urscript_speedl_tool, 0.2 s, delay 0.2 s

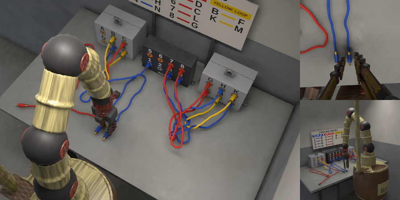R -148 1386 652, 0 100 -1, 86 0 -51, 26. Base. Camera 1450, 2 87 50, 100 -2 0

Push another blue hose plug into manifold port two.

speedl(in_tool([0.005, -0.008, 0.083, 0.00, 0.00, 0.00]), a=5)
rq_move(204)
set_base([0.000, 0.000, 0.00])
